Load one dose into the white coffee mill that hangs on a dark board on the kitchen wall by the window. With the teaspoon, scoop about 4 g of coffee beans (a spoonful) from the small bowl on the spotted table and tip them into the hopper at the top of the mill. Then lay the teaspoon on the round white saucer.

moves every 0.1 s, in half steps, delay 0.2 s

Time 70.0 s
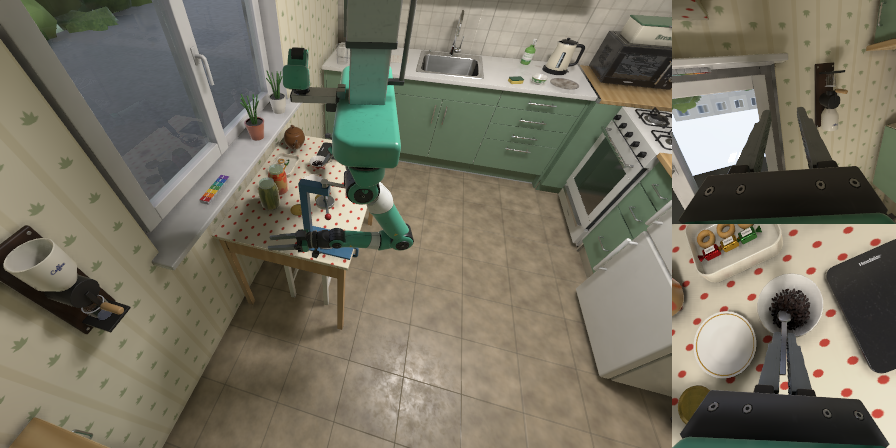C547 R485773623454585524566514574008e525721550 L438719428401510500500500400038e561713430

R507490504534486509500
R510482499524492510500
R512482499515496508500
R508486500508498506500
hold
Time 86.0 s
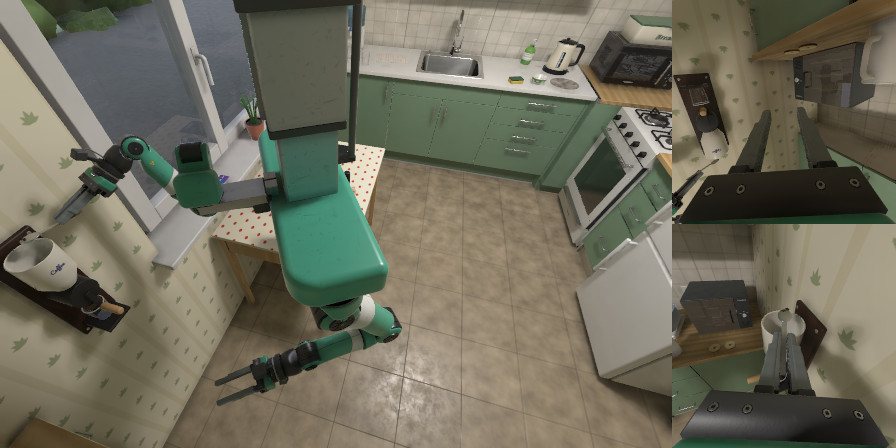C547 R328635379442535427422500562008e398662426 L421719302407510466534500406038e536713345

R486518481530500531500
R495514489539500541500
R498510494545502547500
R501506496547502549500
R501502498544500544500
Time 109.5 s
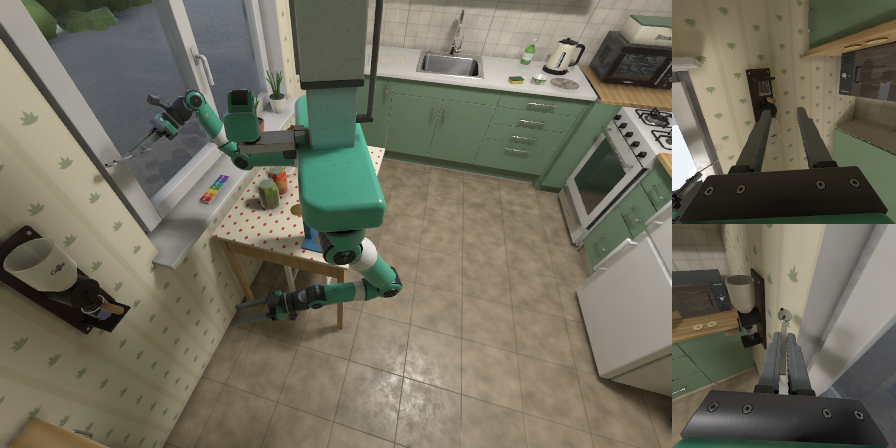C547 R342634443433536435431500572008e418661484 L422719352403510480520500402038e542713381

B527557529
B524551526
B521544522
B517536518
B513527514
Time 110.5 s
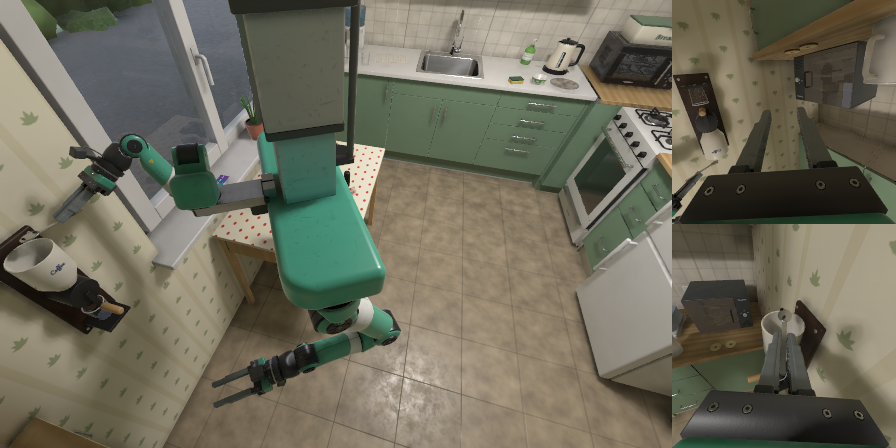C547 R328634380442536427421500562008e397661426 L420719301406510466534500406038e535713343

R491508484
R480514468
R475518457503500503500
R473520456509500510500
R478520460518500520500
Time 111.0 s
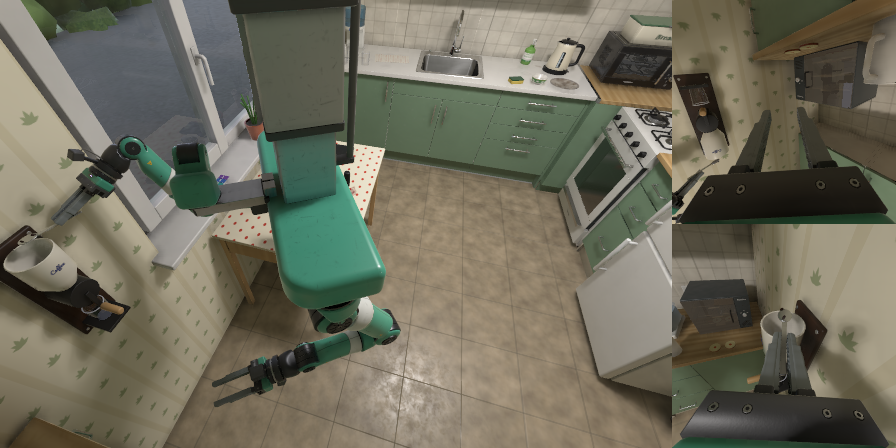C547 R327635379442536427421500562008e397661425 L420719301406510466534500406038e535713344

R486518473530500531500
R493514483539500543500
R500510492547500547500
R501506496547500549500
R501502498544500544500
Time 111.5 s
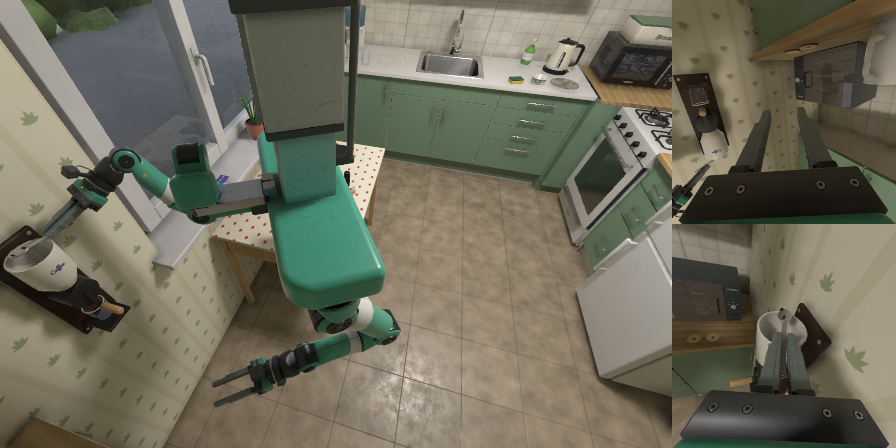C547 R323638372437537432423478560008e398663419 L420719301406510466534500406038e535713344

R501500498535500536500
R502498499
R503498503507500509500
R507494510491500492500
R510490520477500478500
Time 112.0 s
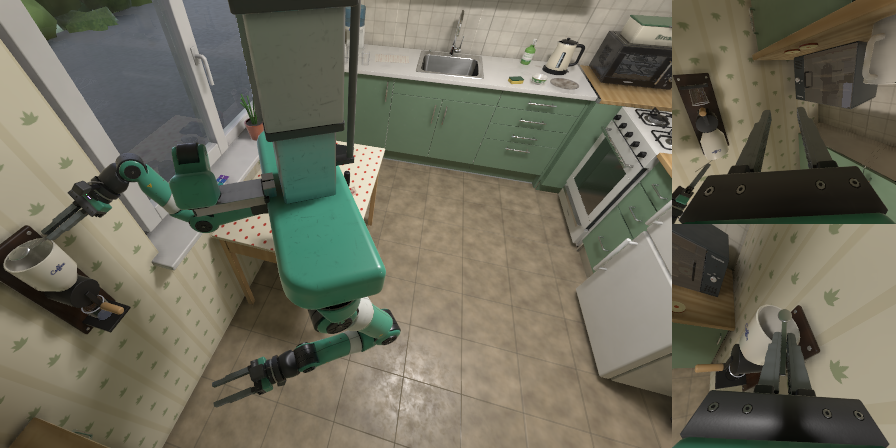C547 R324639371428536441432447551008e399667414 L420719301406510466534500406038e535713344

R512484528465502464500
R516480533456502456500
R516480535453500451500
R516482535455500453500
R515484531461500459500
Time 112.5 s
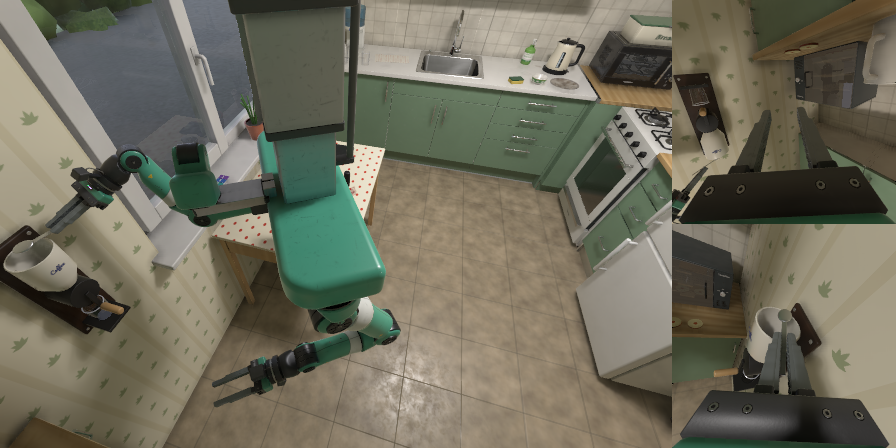C547 R326637375433537435426468559008e398665418 L420719301406510467534500406038e535713344

R511488524470500469500
R508492514
hold
hold
hold
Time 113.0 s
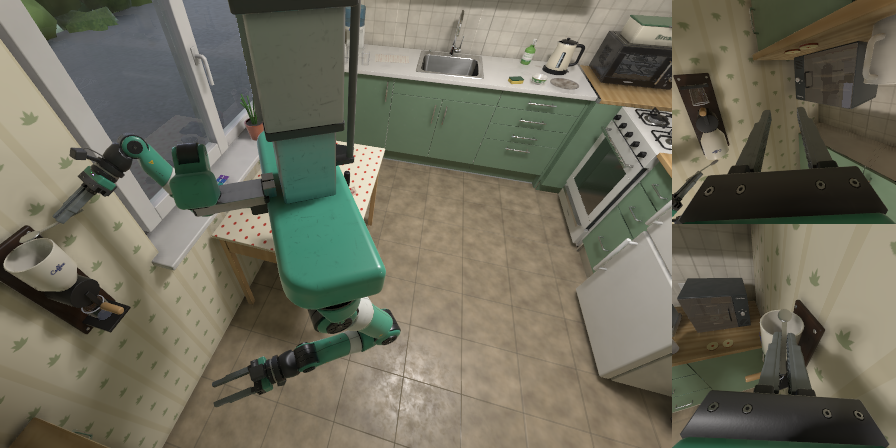C547 R328634380441536427422498562008e397661426 L420719301406510467534500406038e535713344

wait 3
R499500498
hold
hold
B499499499
B496493496
B492484492
B487474487
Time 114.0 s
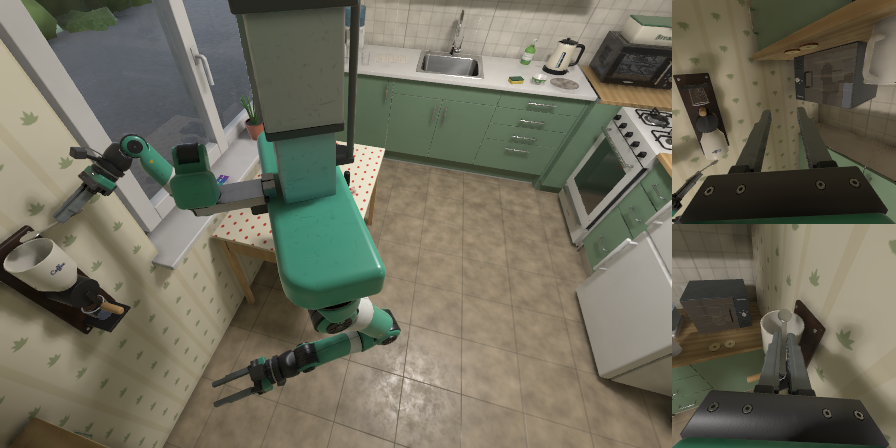C547 R328634380442536427422500562008e397661426 L420719301406510467534500406038e535713344

B482466483
B477458478
B473451474
B470445471
B467440469
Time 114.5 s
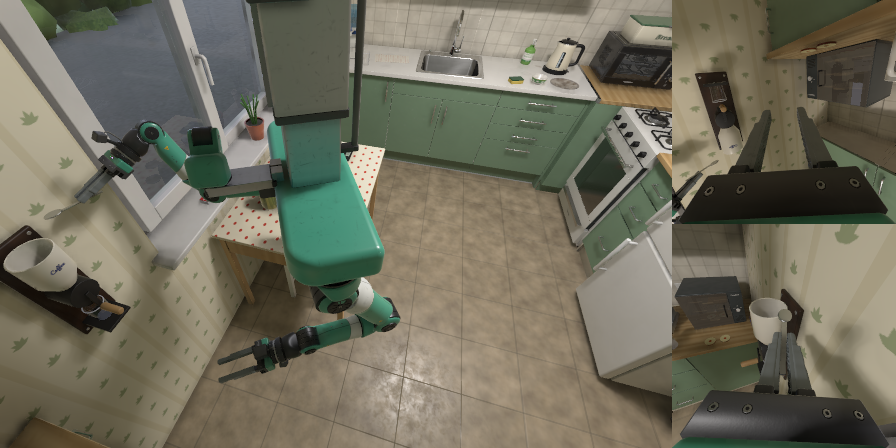C547 R332634401439536430425500566008e403661445 L420719318405510471529500404038e537713356

B465437468
B463435466
B463434465
B463434465
B464435466
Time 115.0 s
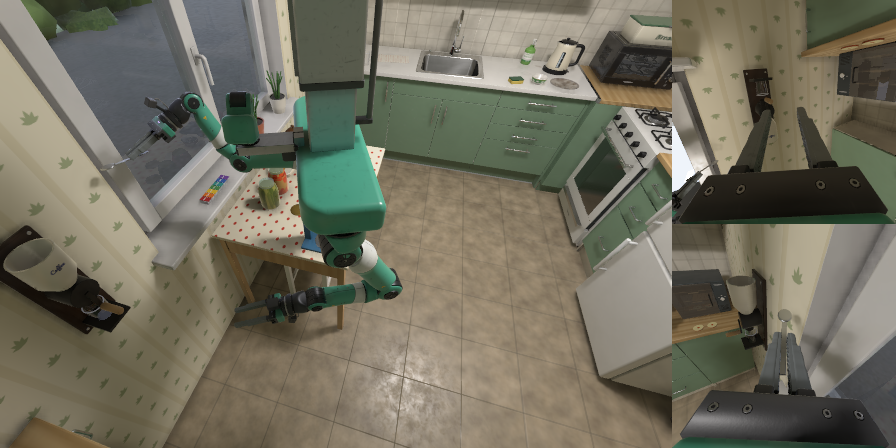C547 R344634450431536437432500573008e420661486 L423719358402510481519500402038e543713383

B466438468
B468442470
R498500499 B471447472
B474453475
B479460479
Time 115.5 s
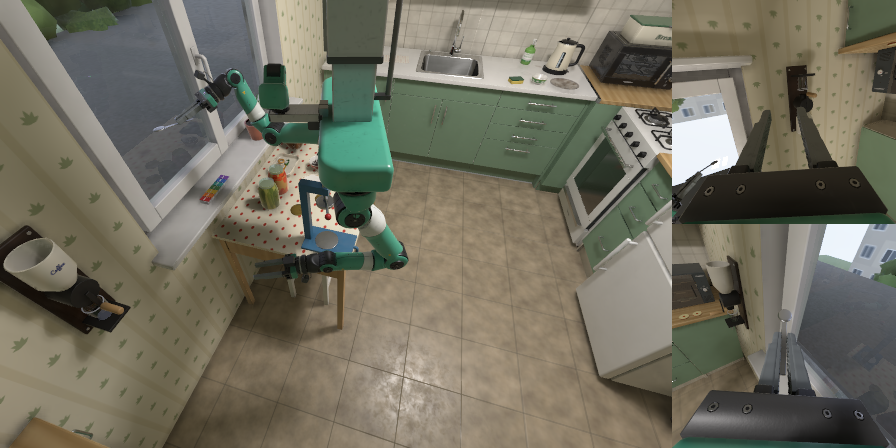C547 R363634501425536445441500581008e442661527 L431719400401510493507500400038e553713411

B483468484
B488477488
B492486493
hold
hold
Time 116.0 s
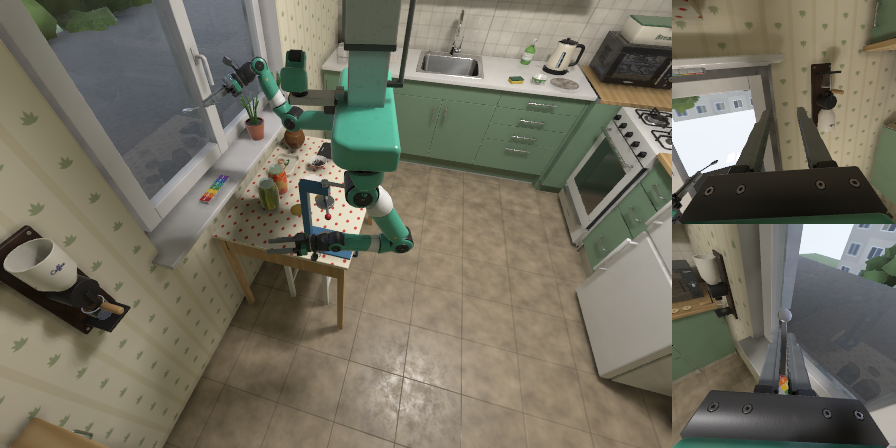C547 R377634530421536450447499585008e458661550 L438719425401510499501500400038e561713427

R499500498
hold
hold
hold
R505510511500502500500
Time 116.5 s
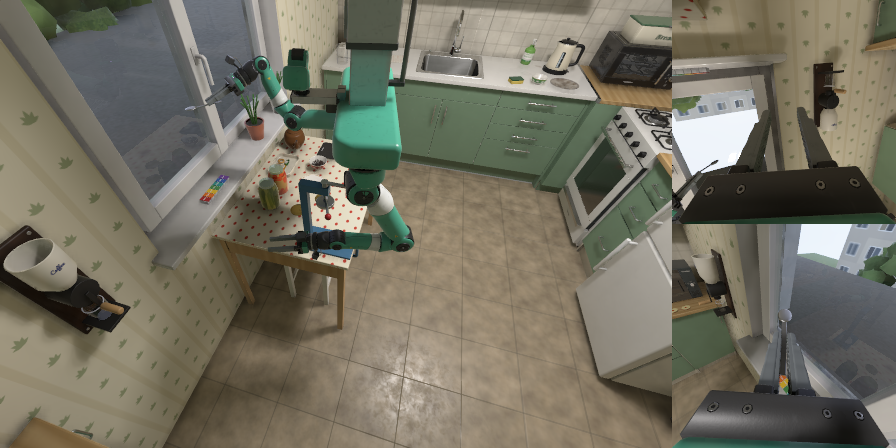C547 R378634531421536451447499585008e459661552 L438719426401510500500500400038e561713428

R513524523499506498500
R527546544501512496500
R541568563500518494500
R557594588500524492500
R573618608502528491500
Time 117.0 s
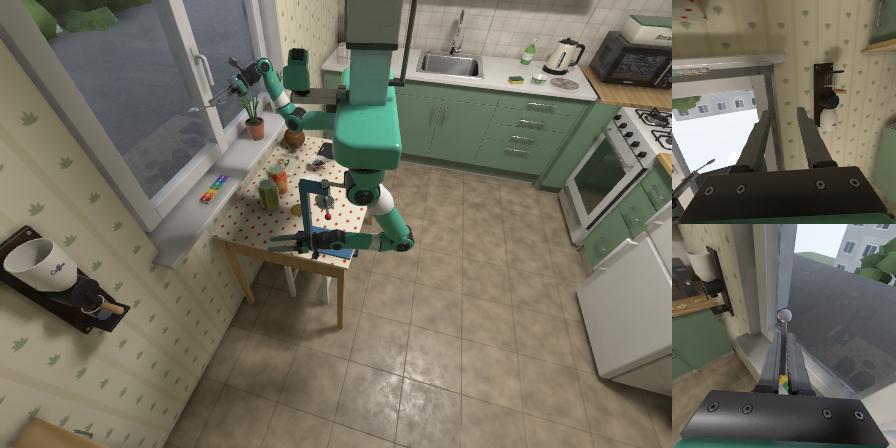C547 R380638535419537454450500587008e460664553 L438719426401510500500500400038e561713428

R587634623501532489500
R598644630501534487500
R607648634501536487500
R613650632501538487500
R618652628501538487500
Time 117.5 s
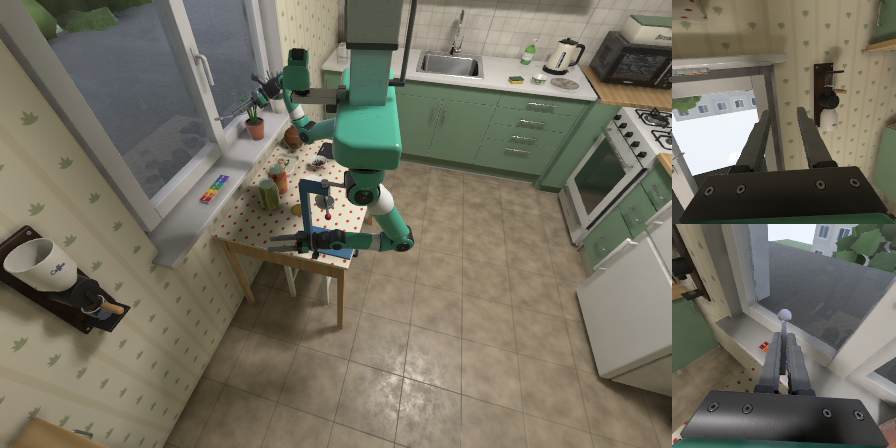C547 R395660556414541469467502594008e471684560 L438719426401510500500500400038e561713428

R623652625500538485500
R629652621500538485500
R632650618500538485500
R637650613500538485500
R639650608500538485500
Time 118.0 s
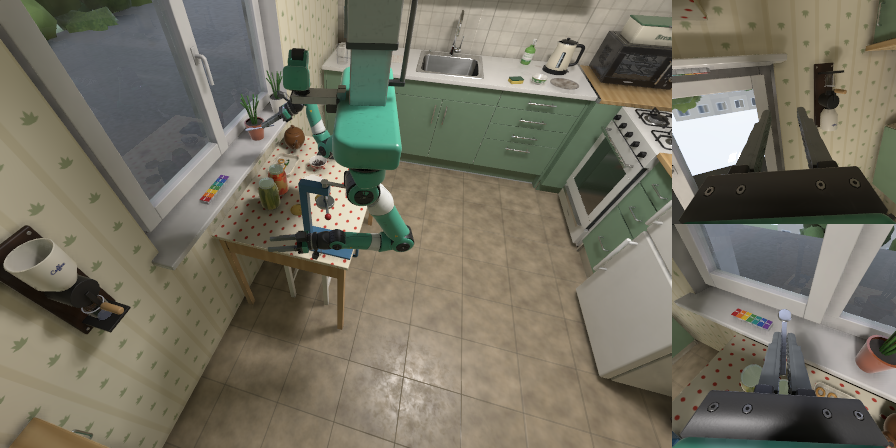C547 R414685577413548488489504599008e493704562 L438719426401510500500500400038e561713428

R644650602500538485500
R647650597500538485500
R649650592500538485500
R652652587499540484500
R655654582499540484500
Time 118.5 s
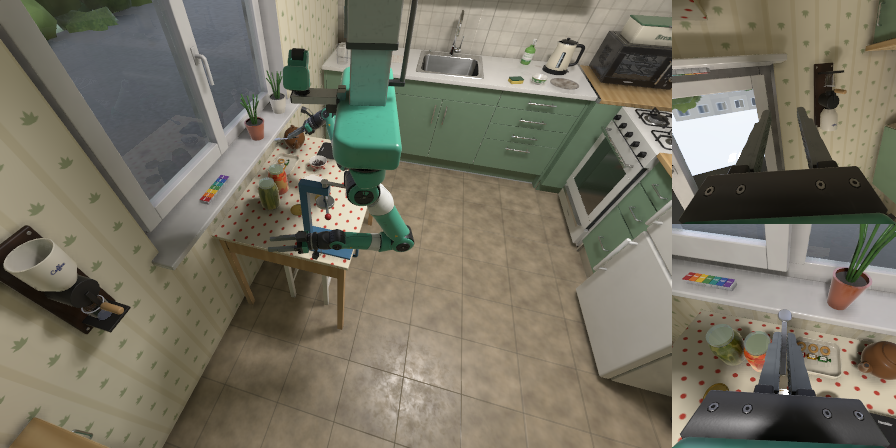C547 R443716599418556511515504599008e515717553 L438719426401510500500500400038e561713428

R658654577499540484500
R655652570499540484500
R651646563497540484500
R636632552498536486500
R619614543499532488500
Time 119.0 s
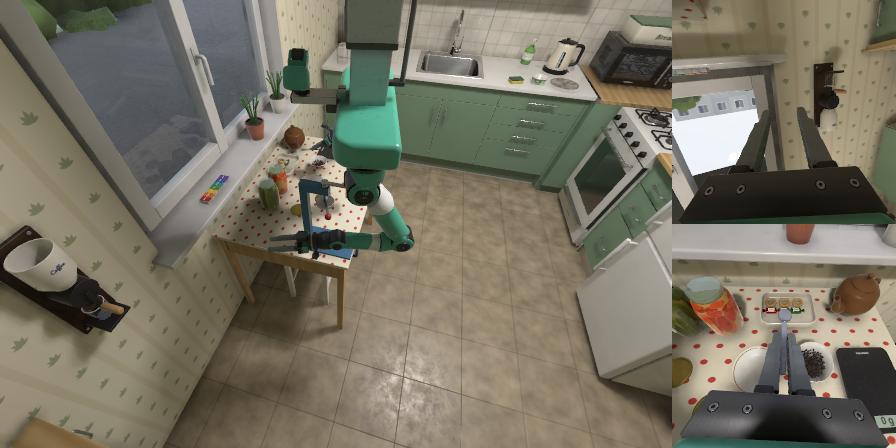C547 R471744614428563530540502592008e526722541 L438719426401510500500500400038e561713428

R591588534499524490500
R565564523500518492500
R539540514
R521520507499506496500
R509508504
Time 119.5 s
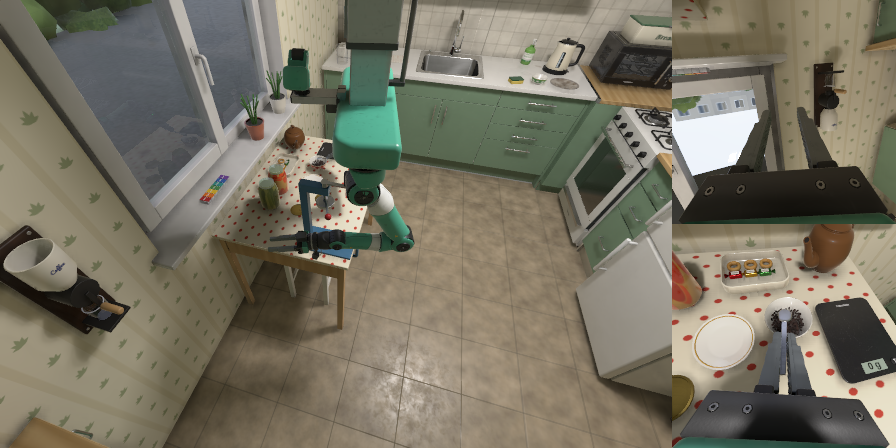C547 R491762621438567541555500583008e530723536 L438719426401510500500500400038e561713428

hold
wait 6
R501500502
hold
hold
hold
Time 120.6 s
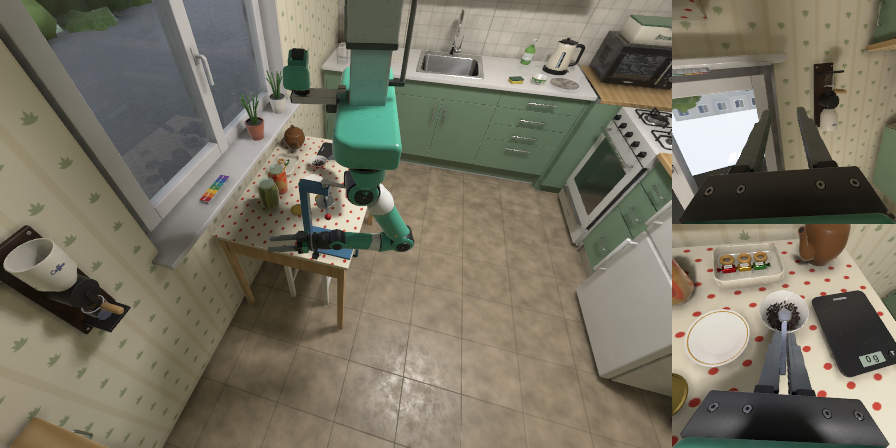C547 R492764622440568541557500582008e530723536 L438719426401510500500500400038e561713428

hold
R496504499493502498500
R491508498485504492500
R484516496475508486500
R478522496465512481500
R476526496458514479500
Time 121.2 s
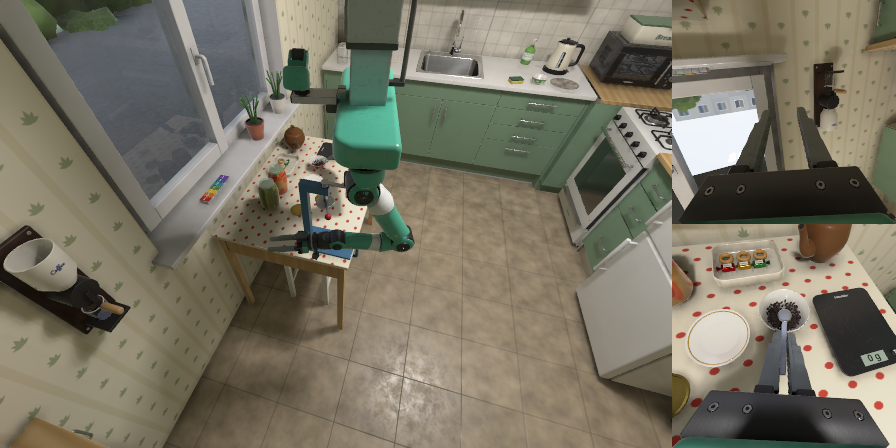C547 R492765622442571539557502582008e530723537 L438719426401510500500500400038e561713428

R477526498455516480500
R480524502453520482500
R483520505456522486500
R484518509466520491500
R484516511
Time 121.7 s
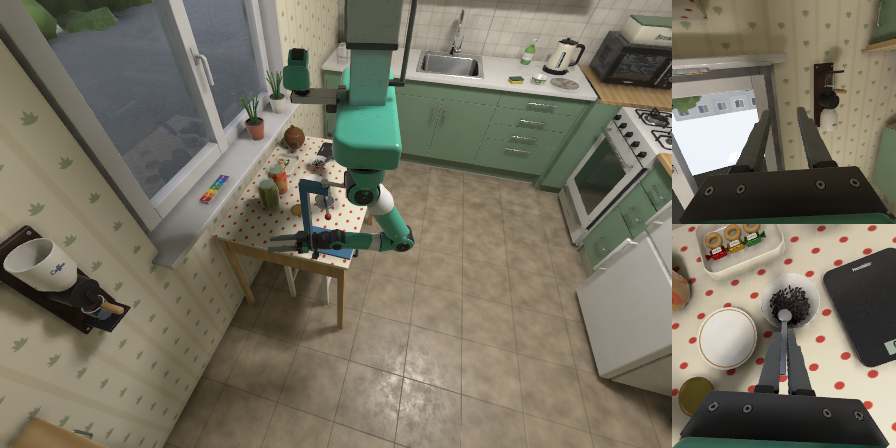C547 R488769621454586523566515574008e526721547 L438719426401510500500500400038e561713428

R483516513500500500500
R484518515518488503500
R484516517533480505500
R488514516541476507500
R494508514546476508500
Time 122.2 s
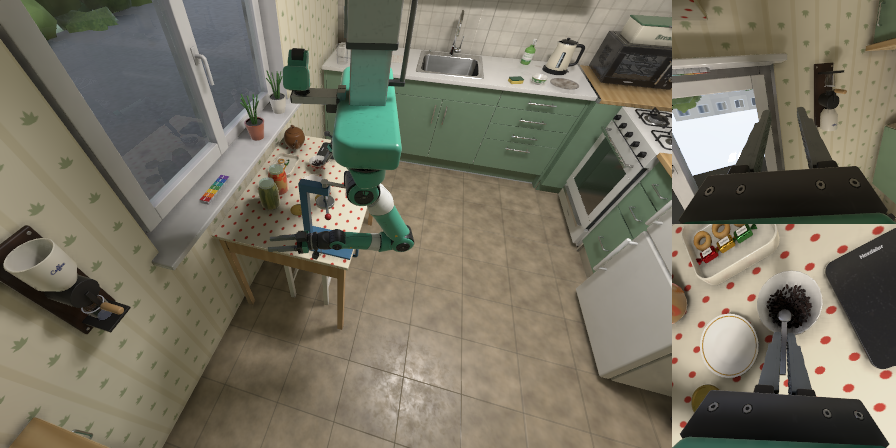C547 R485772624457588519569519570008e524718554 L438719426401510500500500400038e561713428

R499500511544478508500
R507492504535484507500
R517482501525492507500
R527478499507498502500
R534478501489504497500
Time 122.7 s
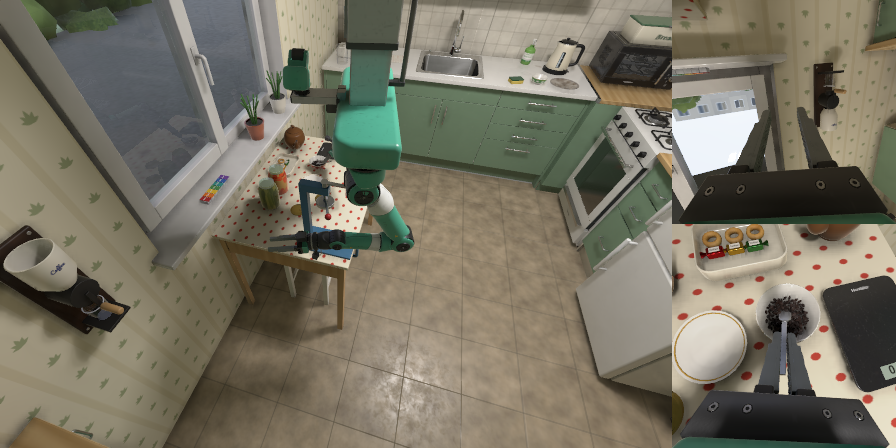C547 R484774626450580533558503581008e526721546 L438719426401510500500500400038e561713428

R536482502473512493500
R533486505462518492500
R523494508456524492500
R511502509454526492500
R499508511459524493500
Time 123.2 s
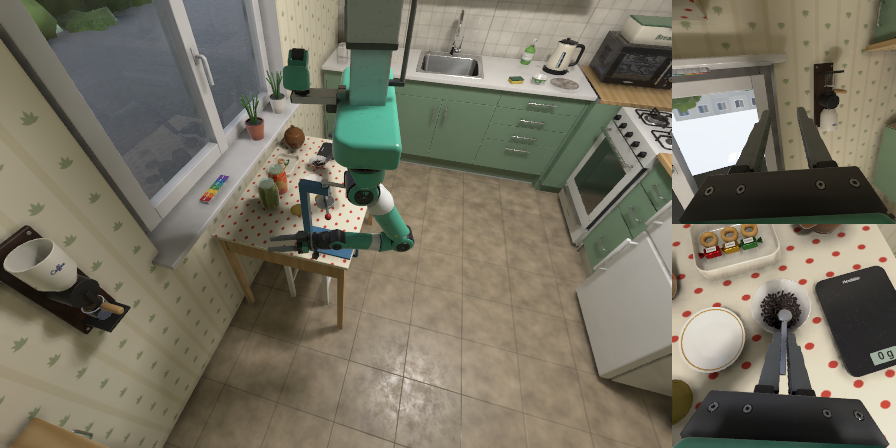C547 R489770626452582531561506579008e527721548 L438719426401510500500500400038e561713428

R489512512469520494500
R484514509489506497500
R479516508508494500500
R479516506526484503500
R478516504537478506500
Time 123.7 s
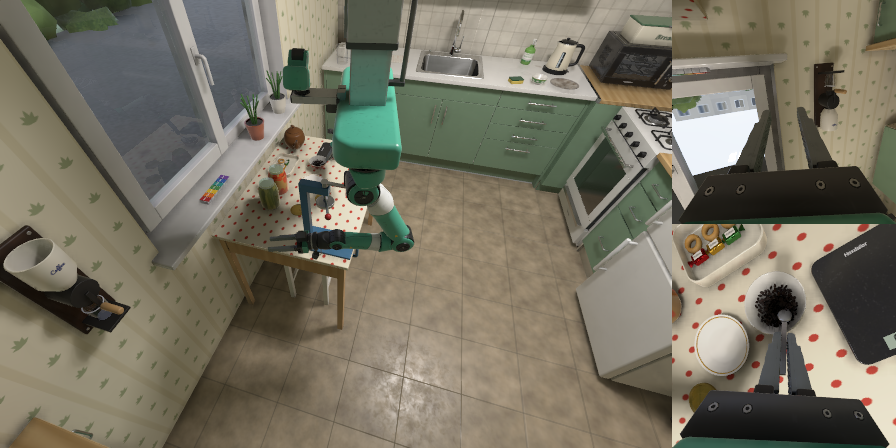C547 R489771628458589516571521567008e525716559 L438719426401510500500500400038e561713428

R479512500544476508500
R484506496546476508500
R491496492540482509500
R501486489532486510500
R510480485516494506500
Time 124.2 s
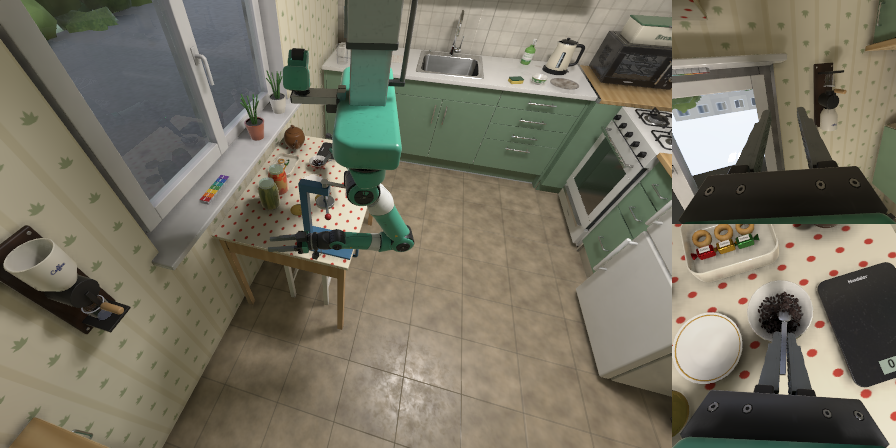C547 R485774628452582531561506579008e525719552 L438719426401510500500500400038e561713428

R518478482502498499500
R521480479486506496500
R522482481473512493500
R517488487462518492500
R510496493458522491500
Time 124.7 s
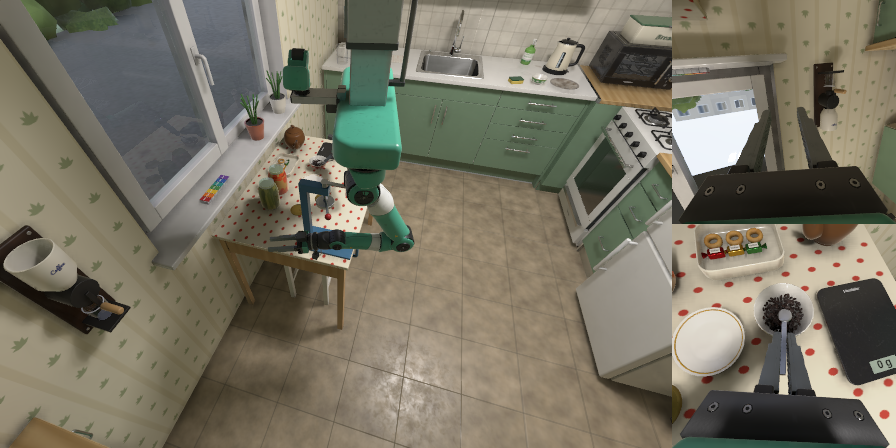C547 R487770625450579535558502581008e527722544 L438719426401510500500500400038e561713428

R502504499456524492500
R495510504456526492500
R490512507467520493500
R486514510
R484514511498502499500
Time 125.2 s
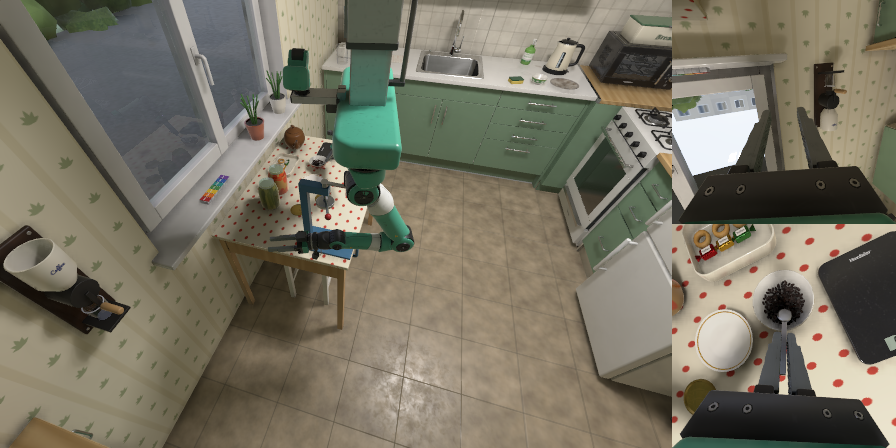C547 R489770624457589519570519569008e525719553 L438719426401510500500500400038e561713428

R484514509511492503500
R484514509523486506500
R486512508531482506500
R486510508533480505500
R488506508535480507500
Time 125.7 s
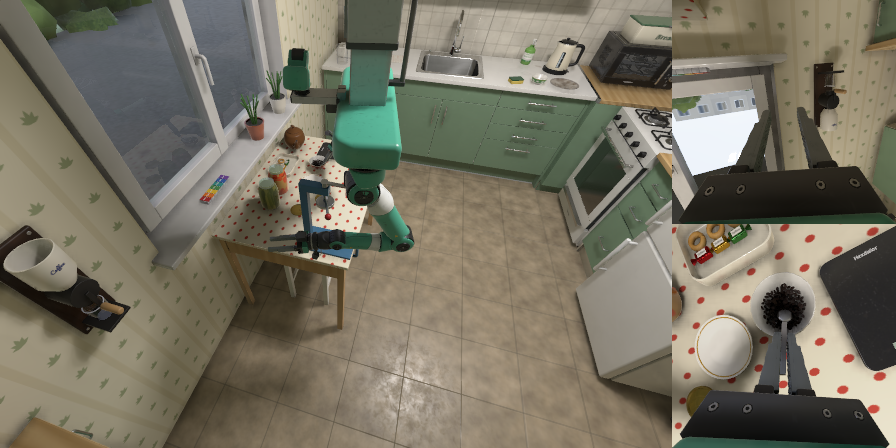C547 R486773626457588519569519570008e524717556 L438719426401510500500500400038e561713428

R491506505536484510500
R498508501538486516500
R507510494538490524500
R514514490538492531500
R518516489537494535500
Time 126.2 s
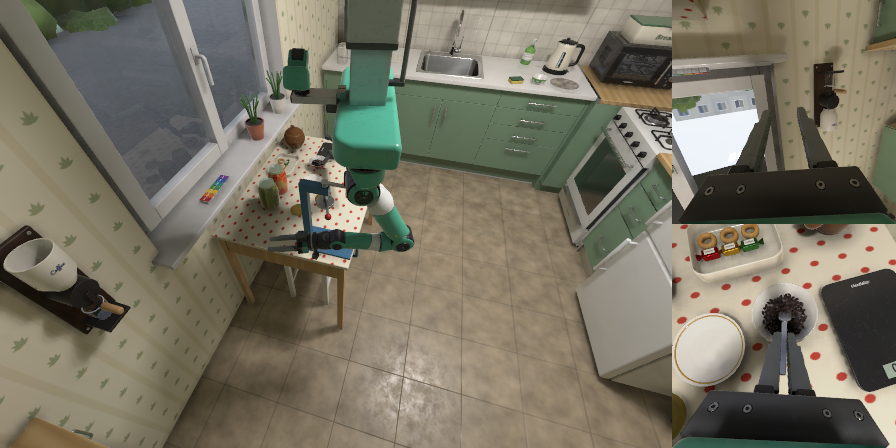C547 R484775627449580533560505580008e526720549 L438719426401510500500500400038e561713428

R519518488536498538500
R518518491531500535500
R515514494523502529500
R509510495514502519500
hold
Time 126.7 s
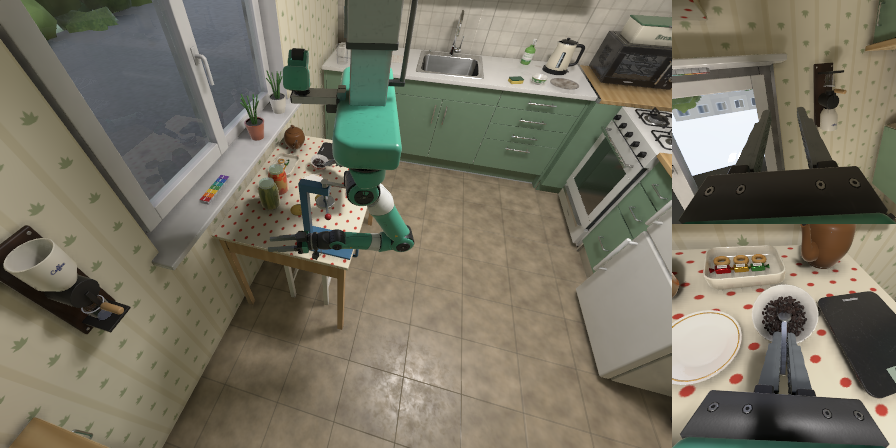C547 R487777625432557547557500582008e529723539 L438719426401510500500500400038e561713428

R502502499503500503500
hold
hold
hold
hold
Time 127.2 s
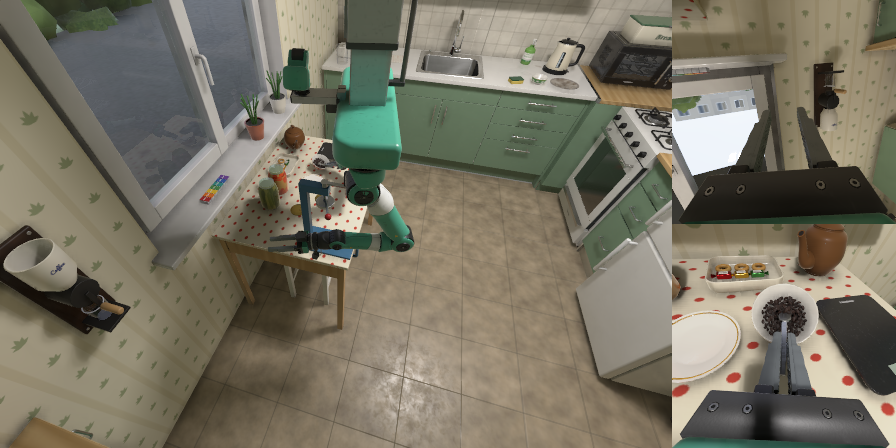C547 R488778625429550550557500582008e530723539 L438719426401510500500500400038e561713428

hold
R500500500501500502500
R502500499504500505500
R501500498507498509500
R501502498508498512500
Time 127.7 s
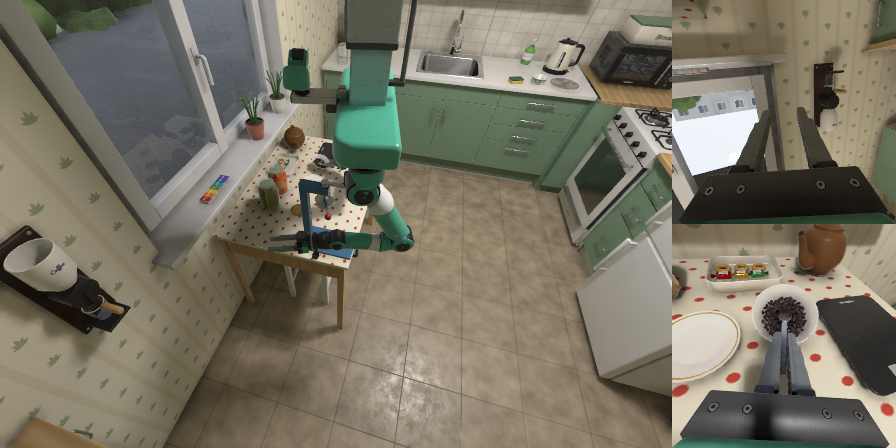C547 R488778625429550550557500582008e530723539 L438719426401510500500500400038e561713428

R501500498511498516500
R502500499511500516500
R502498499510500514500
R501498502508502512500
R501496502507502510500
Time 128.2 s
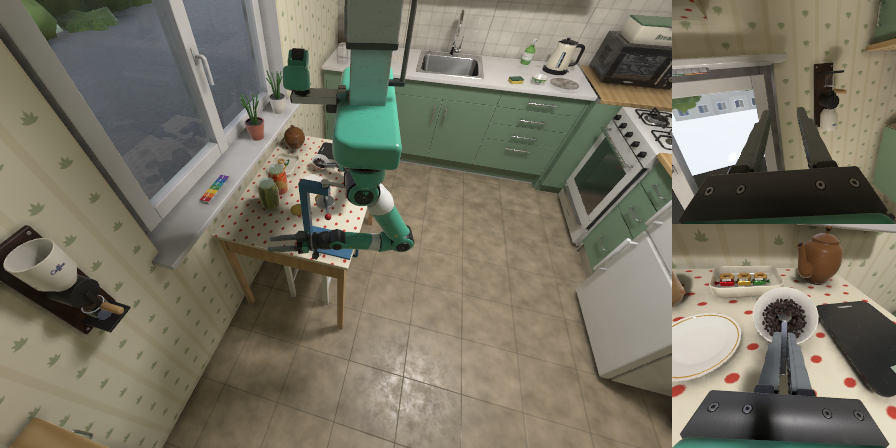C547 R488778624425541552556500583008e531723540 L438719426401510500500500400038e561713428

R499496502507500509500
R498496501504500507500
R496494501
R495492504
R491490505500500500500
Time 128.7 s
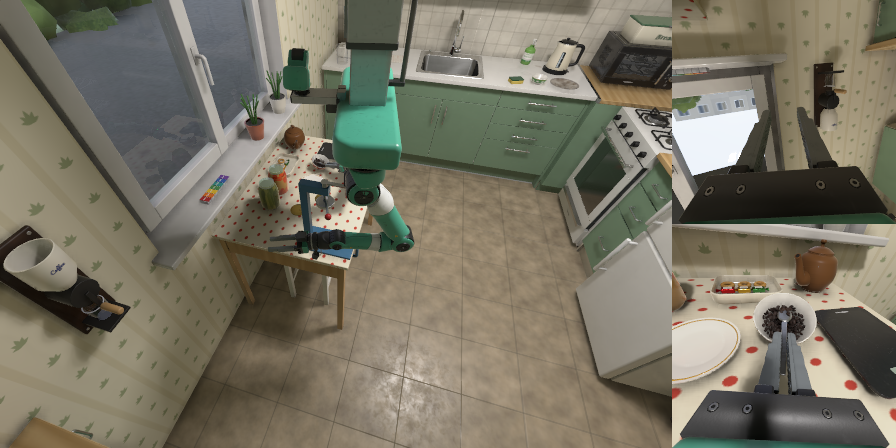C547 R488778625423534553557500582008e531722542 L438719426401510500500500400038e561713428

R491488505499500498500
R489486505
R491484505
R491480505500500500500
R493480504
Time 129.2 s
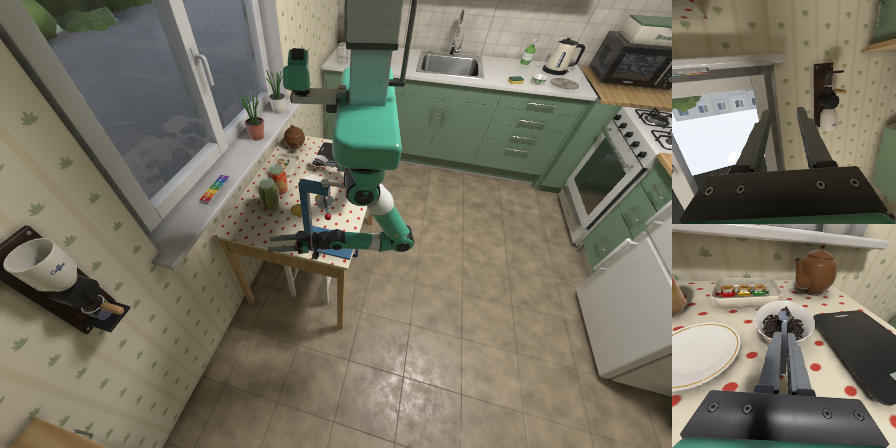C547 R486776626423534554557500582008e531722541 L438719426401510500500500400038e561713428

R495482504501500502500
R497488503
hold
hold
hold
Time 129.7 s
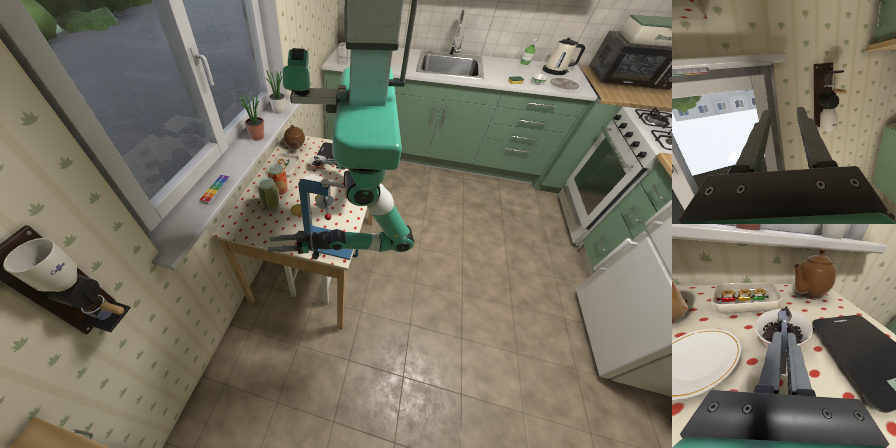C547 R485773626423534554557500582008e531723540 L438719426401510500500500400038e561713428

hold
R488490501500496500500
R473476501500490500500
R448454500500482500500
R424434497502476499500
R396408493502466499500
R371386485500460500500
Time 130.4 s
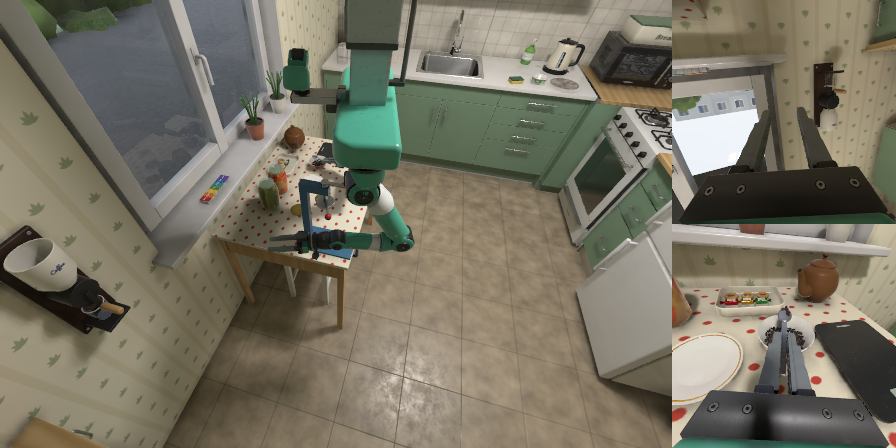C547 R482770626421534551554500584008e530723541 L438719426401510500500500400038e561713428

R354368476500454500500
R344358466500452500500
R341354452500452500500
R342352442500454500500
R345350430500456500500
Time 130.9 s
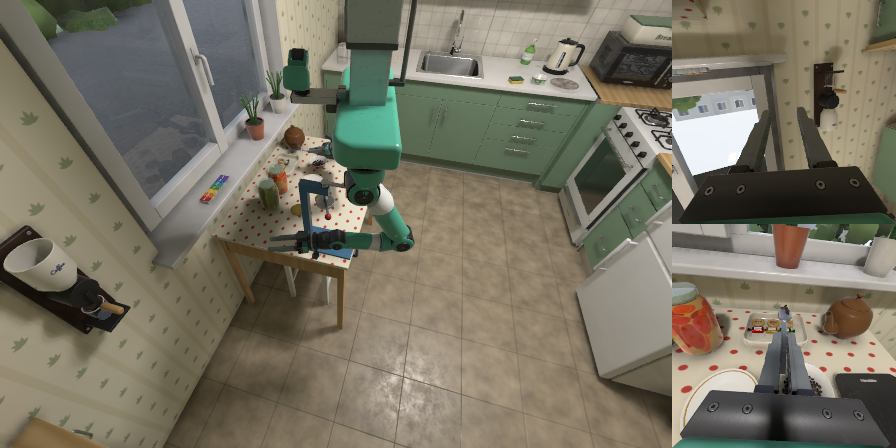C547 R459750624411534530532499595008e526721546 L438719426401510500500500400038e561713428

R351350422501458502500
R356350412501460502500
R361350407499462502500
R366350397498462501500
R373350391498464501500
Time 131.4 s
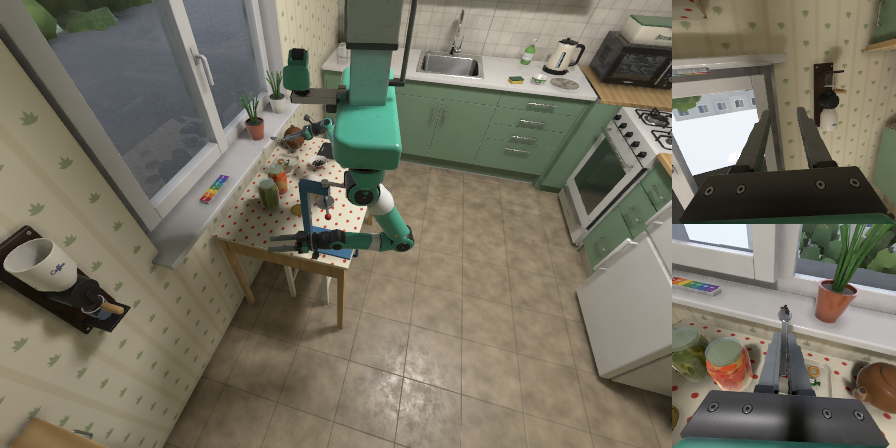C547 R431722612406535505505499600008e515716557 L438719426401510500500500400038e561713428

R379350385500466500500
R386350379500466500500
R393350373500468500500
R399350367500470500500
R406350363500472500500
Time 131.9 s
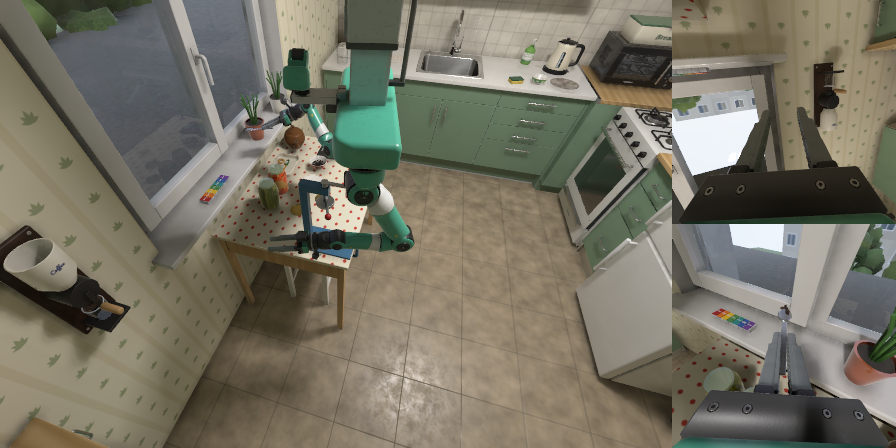C547 R409697594408535485484500599008e497705565 L438719426401510500500500400038e561713428

R413350358501472502500
R422348354501474502500
R432350351498474501500
R442352348500476500500
R451360352499478498500
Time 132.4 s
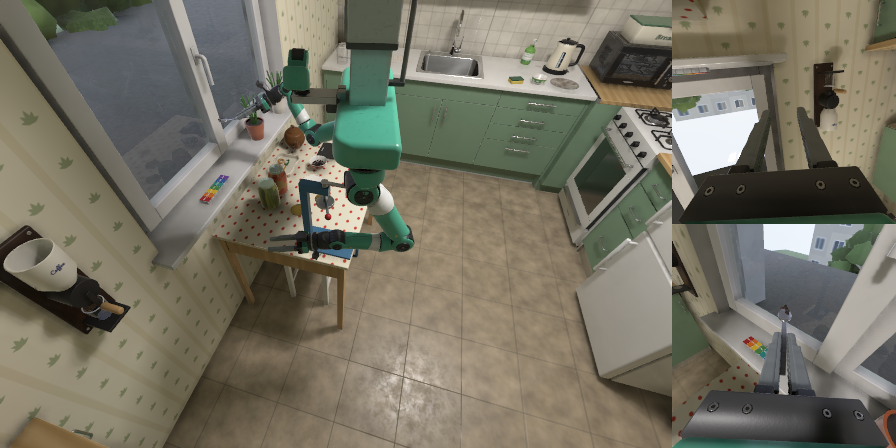C547 R389667567413535466464499593008e477688564 L438719426401510500500500400038e561713428

R463376363501480498500
R472396381501484496500
R482422409503488495500
R489446434503490497500
R495468460501494498500
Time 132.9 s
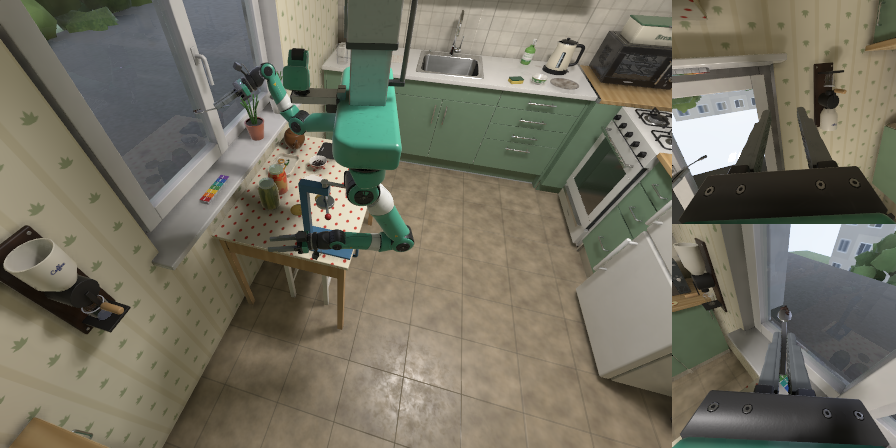C547 R380641540419537454451500587008e462667556 L438719426401510500500500400038e561713428

hold
hold
hold
hold
B500501500
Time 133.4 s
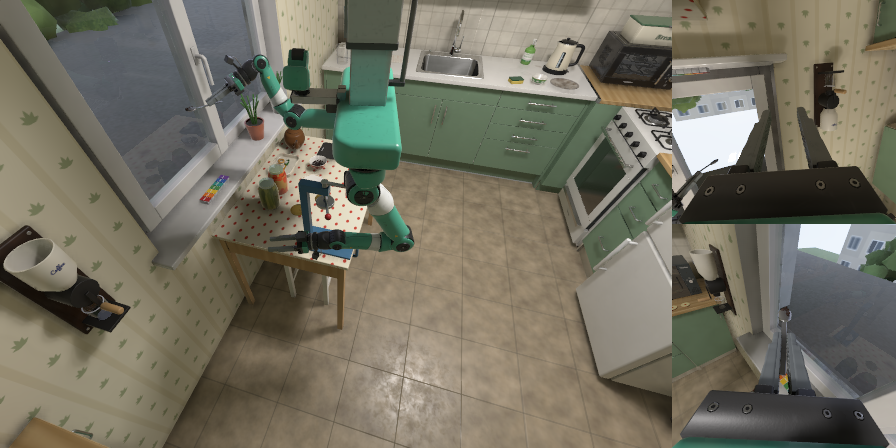C547 R378634531422539451447500585008e459660551 L438719426401510500500500400038e561713428

B502505502
B506512506
B511521511
B516530516
B520539520
B524546524
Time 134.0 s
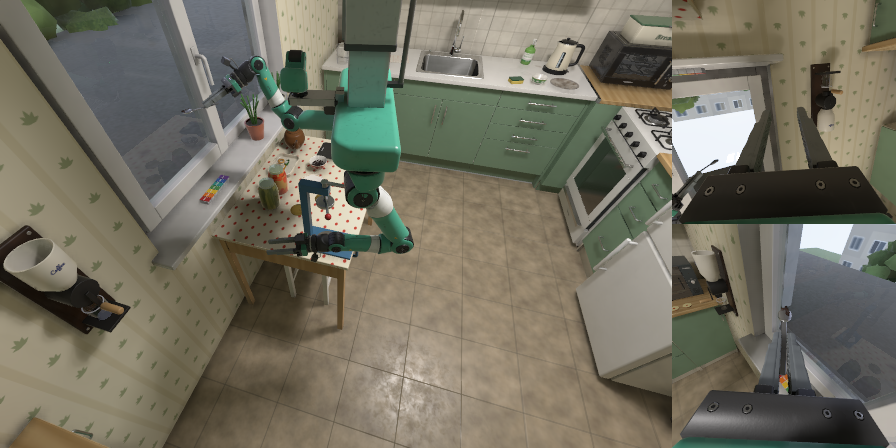C547 R375634525422539450446500584008e455660547 L437719421401510498502500400038e560713424

B527553528
B529558531
B531563533
B532566534
B533568535
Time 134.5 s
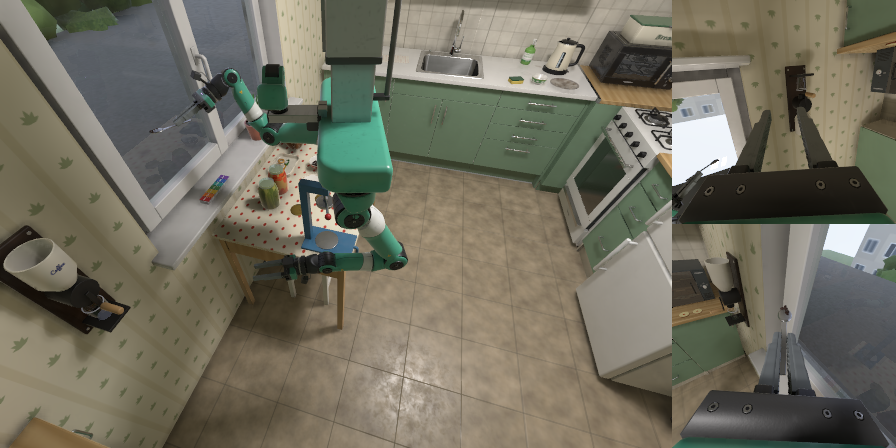C547 R360634495426539445440500580008e436660518 L429719396401510491509500400038e551713405

B533568535
B533568535
B532565534
B530562532
B528557530
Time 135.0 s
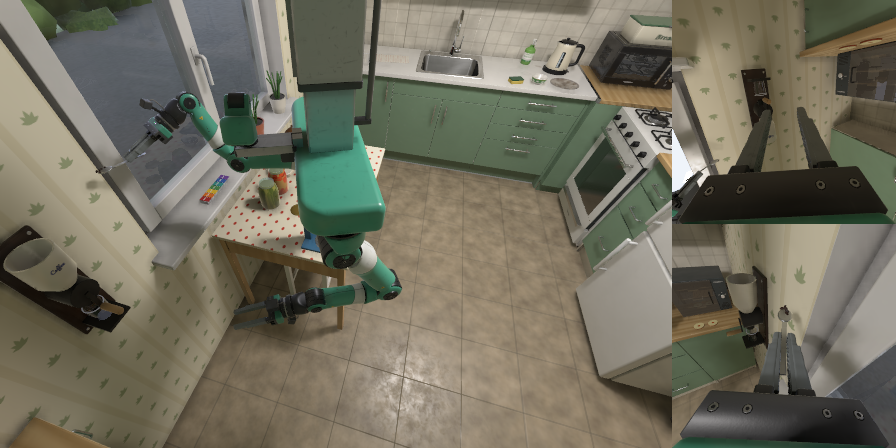C547 R340634437434539436430500571008e414660475 L421719348403510478522500402038e541713376

B525551527
B522544523
B519536518
B515527514
B510518510
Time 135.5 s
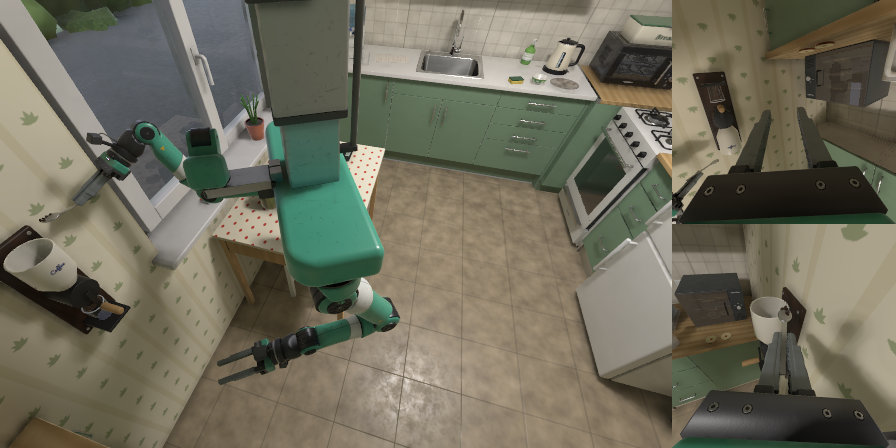C547 R330634392441539429423500564008e400660437 L420719312406510469531500405038e536713352

B505510506
hold
hold
hold
hold
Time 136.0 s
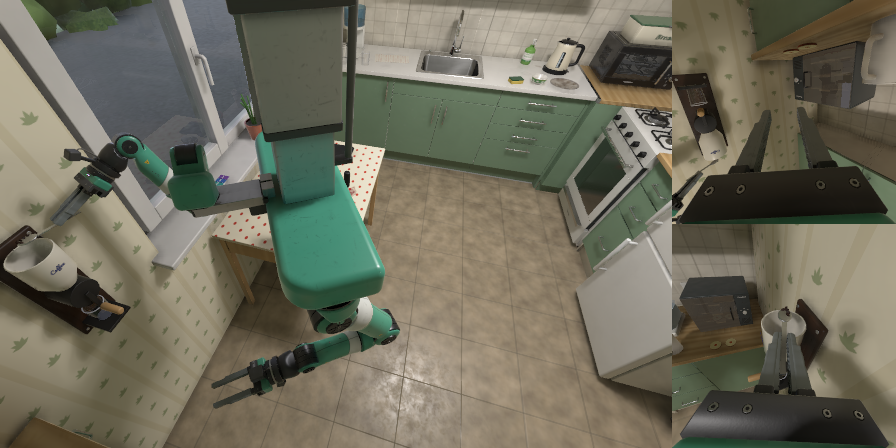C547 R327634378443539427421500562008e396660425 L420719300407510466534500406038e534713344

hold
R496502495
R493506490
R486512481501500502500
R482516474503500503500
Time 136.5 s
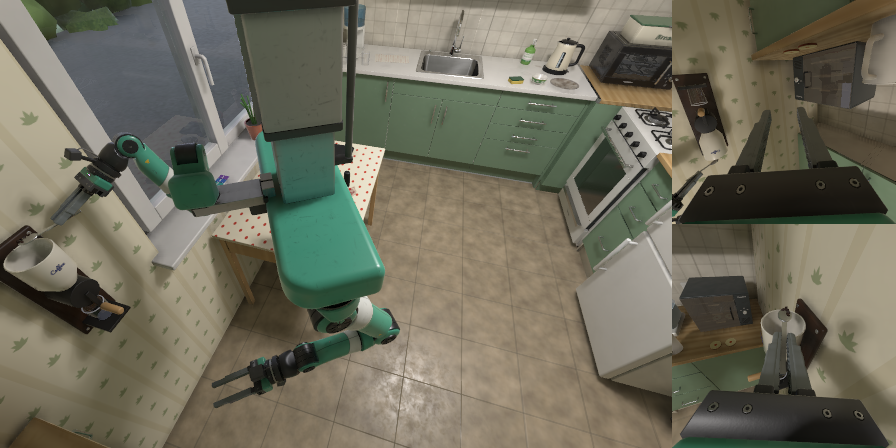C547 R327634378443539427421500562008e396660425 L420719301407510466534500406038e534713344

R482518474509500510500
R485518475518502520500
R489516482530502531500
R495514489539502541500
R500510494545500547500
